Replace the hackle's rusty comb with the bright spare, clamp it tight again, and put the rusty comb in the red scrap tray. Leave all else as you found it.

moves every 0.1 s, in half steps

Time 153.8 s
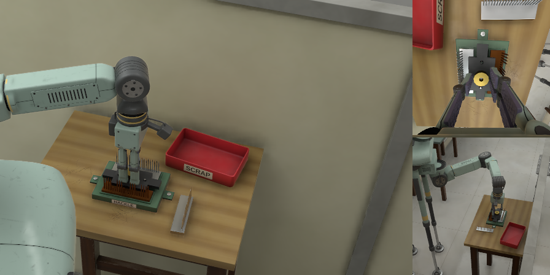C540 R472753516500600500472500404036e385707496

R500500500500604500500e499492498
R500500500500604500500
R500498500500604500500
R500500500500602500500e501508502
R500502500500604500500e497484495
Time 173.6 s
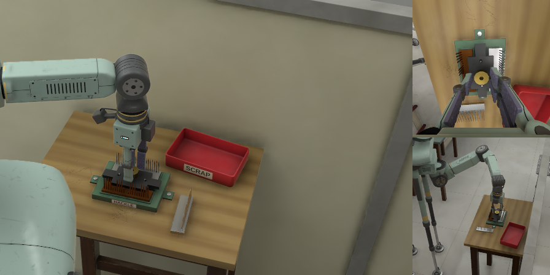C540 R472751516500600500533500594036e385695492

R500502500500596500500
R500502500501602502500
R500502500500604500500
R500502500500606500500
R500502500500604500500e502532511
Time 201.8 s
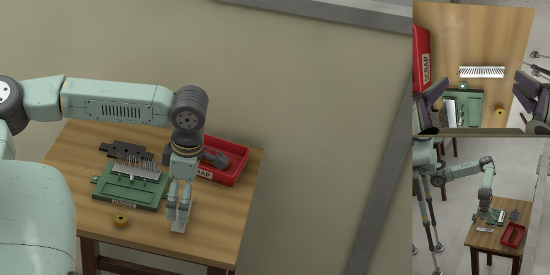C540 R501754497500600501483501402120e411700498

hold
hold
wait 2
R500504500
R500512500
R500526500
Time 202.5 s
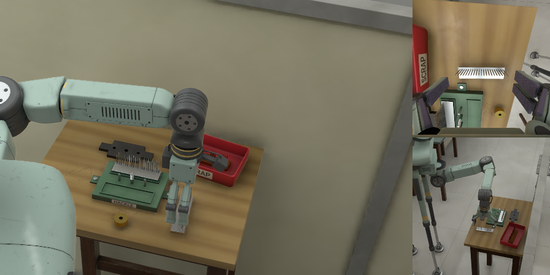C540 R501756497500600500483500401120e411700499

R500536500
R500536500
R500532500
R500522500
R500514500
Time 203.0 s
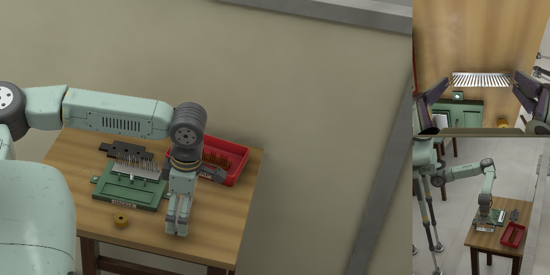C540 R501764497500600500483500401120e411704500

R500508500
hold
hold
R500500500
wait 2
R500500500498500501478
hold
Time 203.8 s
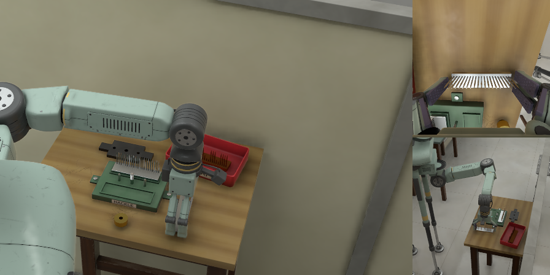C540 R501765497500600500483500401117e411705500

R500500500500500500500
hold
hold
hold
hold
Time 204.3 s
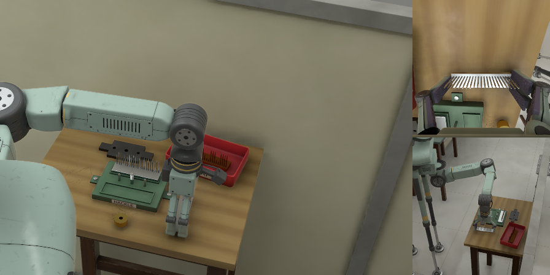C540 R501765497500600500483500401110e411705500

hold
hold
hold
R497494502500506500500
R492486503500512500500
R481470507500528500500
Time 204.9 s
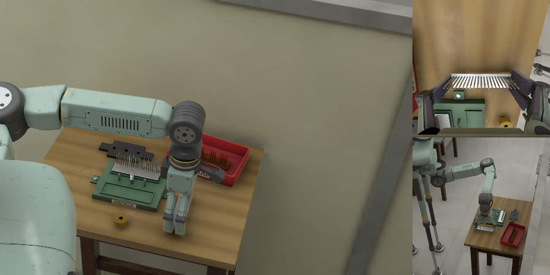C540 R500763497500600500476500403110e410704500

R470460512500546500500
R459464514500562500500
R451476517500572500500
R450488518500576500500
R448494519500576500500
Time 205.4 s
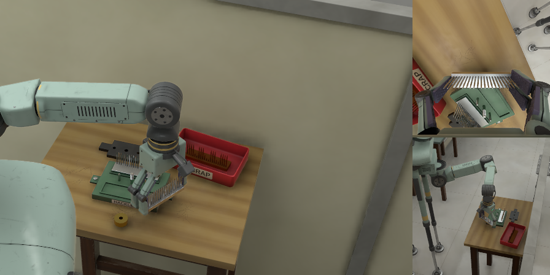C540 R488756502501600500424500435110e399705499

R450500518501576502500
R451500519501576502500
R451500519498576501500
R450502518498576501500e458506489
R457506515500566500500e458494486
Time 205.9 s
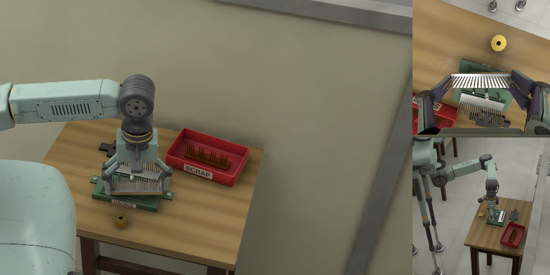C540 R474757507500600500400500500110e387710497

R465510513501554502500e466496488
R477512508501536502500
R488510503500518500500
R497506502500506500500
R498504501
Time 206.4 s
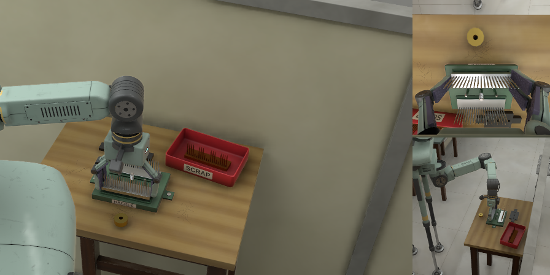C540 R470759508500600500403500522110e381710495

R500502500
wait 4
R500500500
R500502500
R500504500500502500500
R500506500
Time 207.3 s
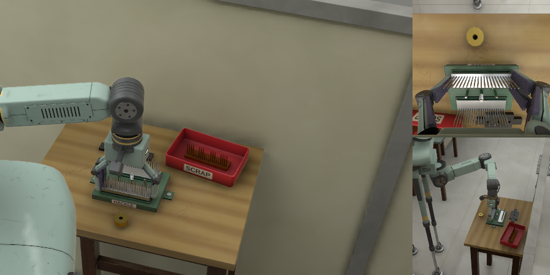C540 R470760508500600500403500523110e381711495

R500508500
R500508500
R500508500
R500510500
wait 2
R500506500
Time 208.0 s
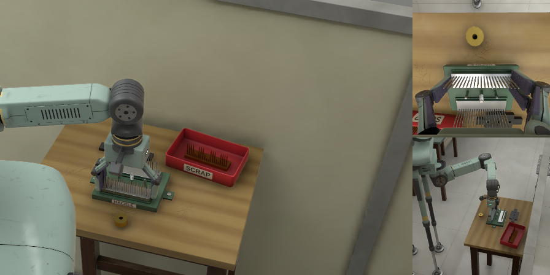C540 R470760508500600501403500523110e381711495

R500504500
R499504498
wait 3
R498504501
hold
R501504502
hold
hold
R503504501
R502504499
hold
hold
R500506500
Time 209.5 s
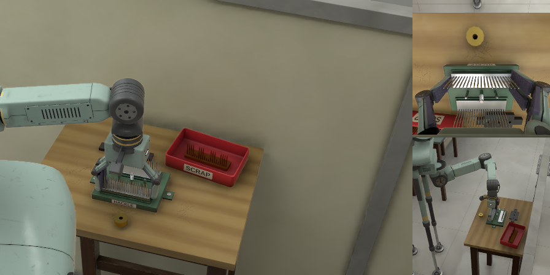C540 R470760508500600501403500523110e382711495

R500508500
R500510500
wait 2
R500506500
R499504498
hold
R500504496
R498504497
R497504499
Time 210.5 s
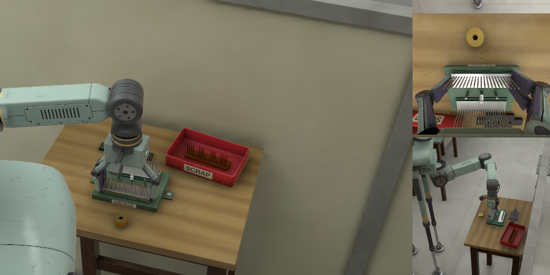C540 R470760508500600500403500523110e381711495

hold
R501500502500498500500
R502498503
R502500503500500500500
R503500501
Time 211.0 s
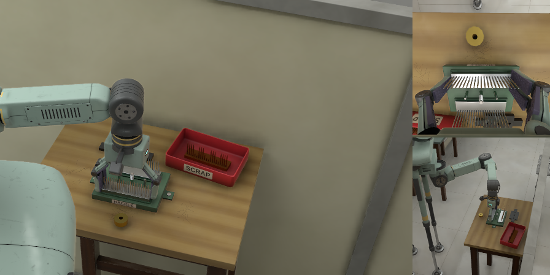C540 R470761508500600500402500522110e381711495

hold
R503500498
R501500497
hold
R500502500
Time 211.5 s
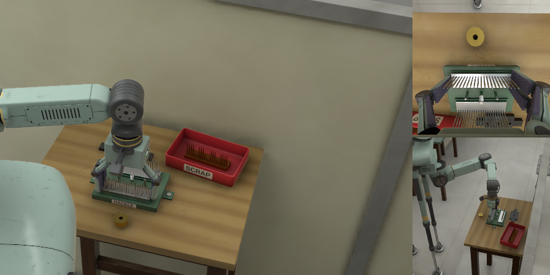C540 R470761508500600500402500522110e381711495

R500504500
R500504500
R500502500
R500502500
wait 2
R500500500500500500510
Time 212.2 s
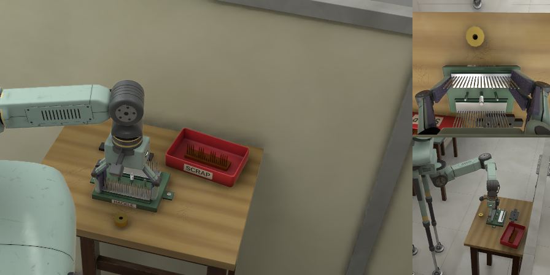C540 R470761508500600500403500522110e381711495

R500500500500500500507
hold
R500498500
R500492500
R500482500
